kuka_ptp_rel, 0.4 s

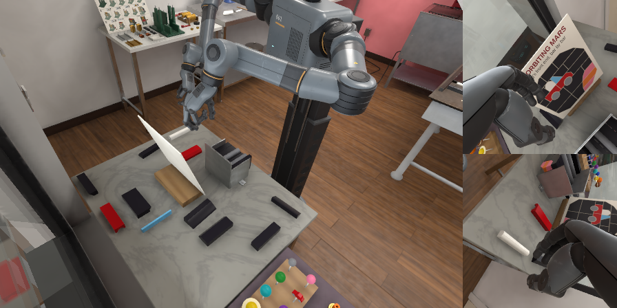R joints 64 89 -108 124 30 -12 -14, 489 -256 158, 53 -20 -82, 1 97 -23, 27, tips 17 25 123, 26 69 125, 6 69 125, -13 40 67. L joints 62 69 -59 121 66 -83 66, 552 166 341, -25 3 -97, -97 -3 25, 45, tips 17 -16 124, 26 -78 124, 6 -78 124, -13 -40 67. Torso joints 853. Base. Camera 818 803 854, -37 -62 -69, -88 47 6

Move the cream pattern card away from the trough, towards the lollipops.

R: PTP_REL {A1 0.81, A2 0.38, A3 -0.54, A4 0.45, A5 0.60, A6 -0.07, A7 -0.37}
R: GRIP(28.0)
L: PTP_REL {A1 4.82, A2 -6.86, A3 -0.01, A4 -6.59, A5 2.97, A6 -7.09, A7 11.13}
L: GRIP(45.4)
SET_torso({t1 -2.8})
